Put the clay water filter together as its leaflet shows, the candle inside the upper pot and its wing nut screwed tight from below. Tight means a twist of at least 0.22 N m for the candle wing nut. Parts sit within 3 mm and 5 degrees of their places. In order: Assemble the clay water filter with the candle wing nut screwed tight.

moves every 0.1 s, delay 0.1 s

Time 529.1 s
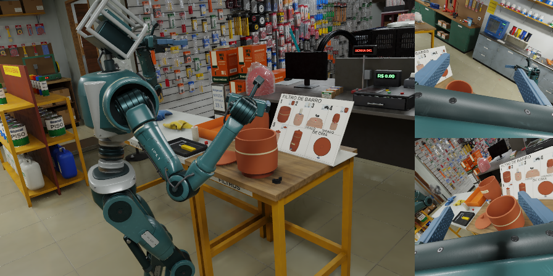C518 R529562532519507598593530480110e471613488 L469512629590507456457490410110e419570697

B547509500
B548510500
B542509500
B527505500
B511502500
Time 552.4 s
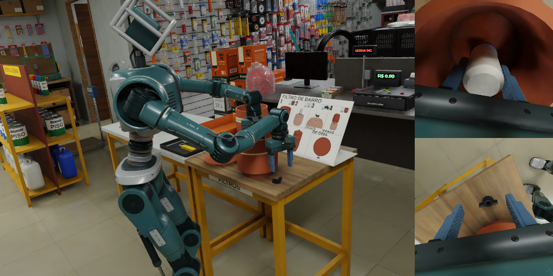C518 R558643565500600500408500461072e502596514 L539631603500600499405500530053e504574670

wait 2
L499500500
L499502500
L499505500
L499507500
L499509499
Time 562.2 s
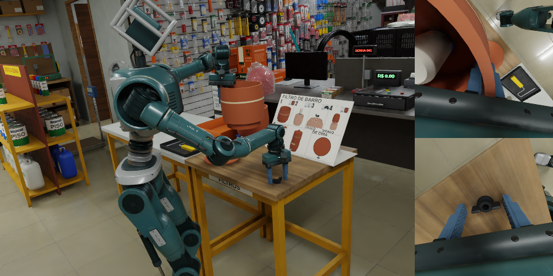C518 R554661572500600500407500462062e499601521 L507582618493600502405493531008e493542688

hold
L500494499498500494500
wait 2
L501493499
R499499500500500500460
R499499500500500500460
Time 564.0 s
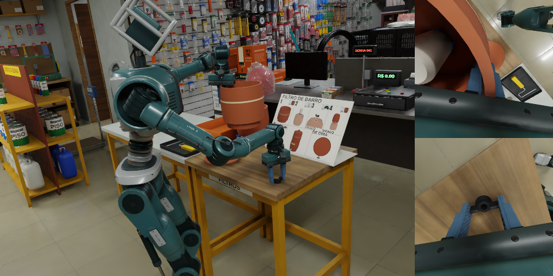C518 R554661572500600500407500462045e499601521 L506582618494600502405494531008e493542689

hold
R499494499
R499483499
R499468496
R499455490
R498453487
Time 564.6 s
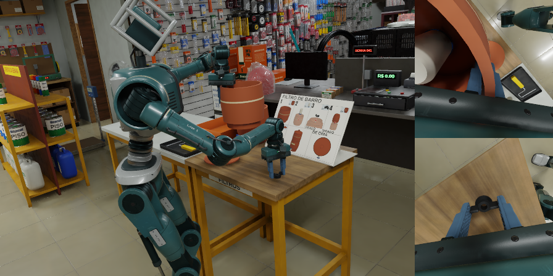C518 R554649570501600500407501462045e501599517 L506582618494600502405494531008e493542689

R498463488
R498477492500500501500
R499489496e503493495
R499497499
hold
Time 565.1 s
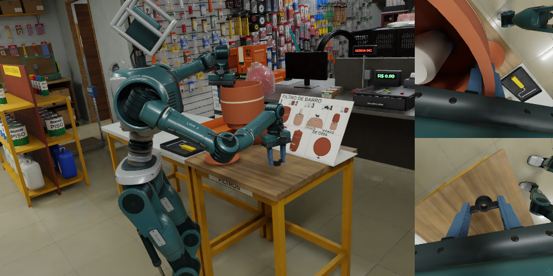C518 R554638567500600500407500462045e502595513 L507582618494600501405494531008e493542689

hold
Re502497497
Re505491493
Re507485490
Re507483490
R499499500501500500500e507483491
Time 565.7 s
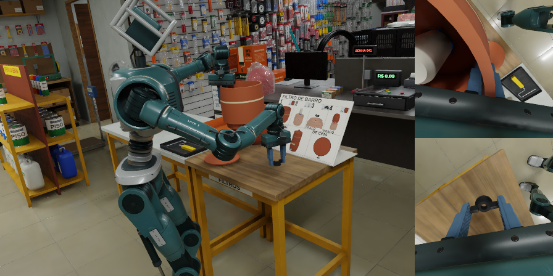C518 R554638567500600500407500462045e505590509 L507582618494600502405494531008e493542689

R498500502503497500500e505487491 L501493499
R496501505505493500500 L501490499
R494502508508489500500 L501486499
R493502510511486500500 L500482499
R493502511512485500500 L500479498
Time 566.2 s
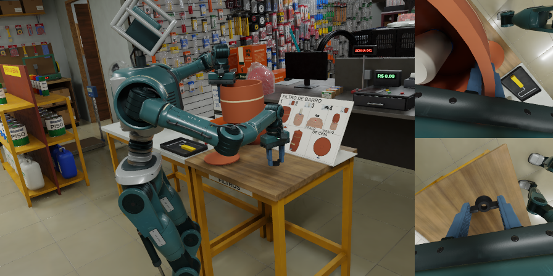C518 R552639569499600508412503452045e505588505 L507580618494600502405493531008e493541688

R493503512512484500500 L500477496498501494500e498485496
R492502512512484500500 L500477494498502494500e497478494
R492501512512484500500 L499477493498503494500e498479494
R491500511512485499500 L497477491498503495500e499482492
R492499511512485498500 L497477490498503495500e498480491
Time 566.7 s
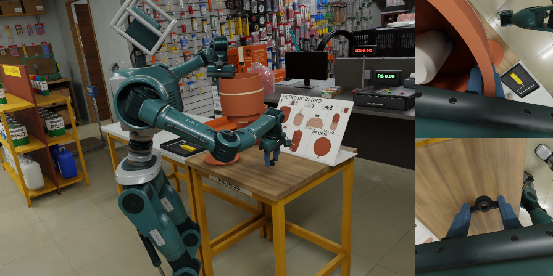C518 R549640576493595529429516431045e502591502 L506571615494600502406494534008e494533685

R491498511513485497500 L498477490498503494500e496478492
R491496512513485497500 L498476489497503494500e496478492
R490496511513486497500 L497477490497503494500e498484492
R489496511514486497500 L497477489497504495500e499485490
R490495511514486496500 L498477490498504495500e496481491
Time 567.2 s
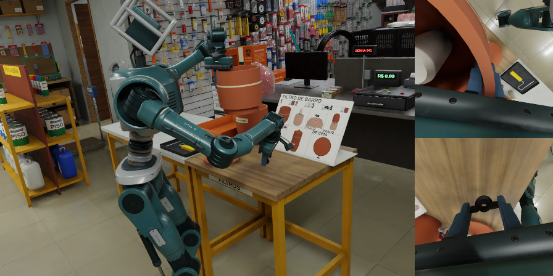C518 R544639581487587548450536421045e499596500 L504562610494600503408494539008e495525680

R490494511514486495500 L497477489498503495500e493477491
R490492510514487495500 L497477490497503494500e493480492
R489492509514488495500 L497477489497503494500e496484491
R490491509514488494500 L497477490497503495500e497486491
R490491509515488494500 L498477489497503495500e494482491
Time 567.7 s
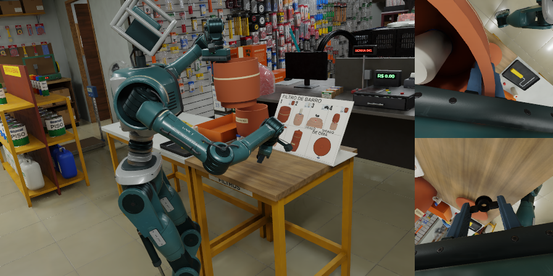C518 R539636587480574565473559424045e495600498 L503553605495600503411494545008e494517674

R490490509515489493500 L497477490497503495500e490479492
R489489508515489493500 L497477489497503494500e491481491
R489488507515490492500 L497477490497503495500e494485491
R490487507516491492500 L498477489497504495500e495487490
R490487507516491492500 L497478490497503495500e492484491
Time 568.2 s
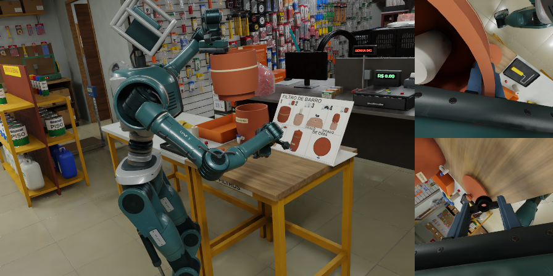C518 R534630591474556578495580441045e491605498 L501544600494600504414493550008e492510669

R490486507516491492500 L497479489497503495500e488481492
R490486506516492491500 L497482490497503495500e490484492
R490486505516493491500 L497485490496503495500e494489493
R491485505516494491500 L497489489496503495500e497493493
R491485504516495490500 L497492489496503495500e498495493
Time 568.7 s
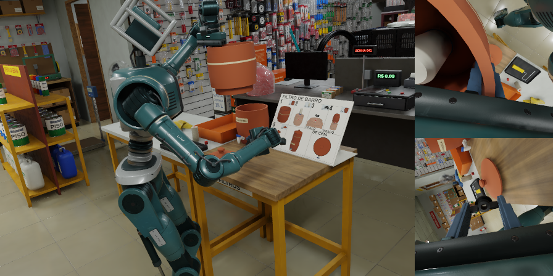C518 R529623594469536588515593467045e486610499 L500537595495600504417493555008e490504663

R491485504516495490500 L497494489497504495500e498495493
R492484503517496490500 L497494490497503495500e499495493
R492484503517496490500 L498494490497503495500e499495494
R492484502516497490500 L498494490496503496500e498496494
R493484502516498489500 L498494491496503496500e498496495
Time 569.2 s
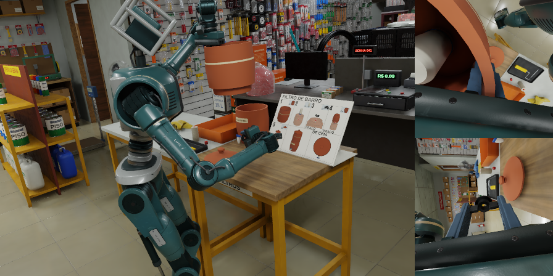C518 R525615595467514593533594498045e481615502 L498537590496600505421494561008e491503659

R492484502517499489500 L498494493e497496497
R493483501517500489500 L498494495497501495500e497496499
R493484501517500490500 Le497497501
R493484500517501490500 Le497498503
R494484500516501490500 L501494499496500496500e497498504
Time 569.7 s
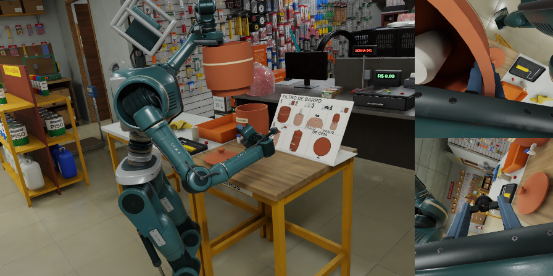C518 R522607596467491594550583526045e475620506 L497537587496600505422494563008e492503657

R494483499516502489500 Le496498504
R494484499517503489500 L500494499495500496500e496497503
R494485499517504490500 Le496497503
R494484498517504490500 Le497497503
R495484497516505490500 L500494500496500496500e497497502
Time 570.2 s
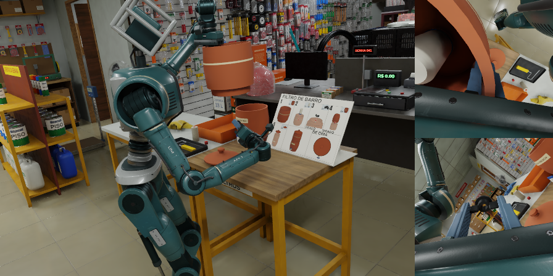C518 R519599595468469590565561544045e469624513 L497537587496600504423494563008e492503657

R496484497516506490500 Le496497502
R496485497516507491500 Le496497502
R495485497516507491500 L501494499e496497502
R496486496516507492500 L501494499495500496500e496497502
R496486495516508492500 Le496497502
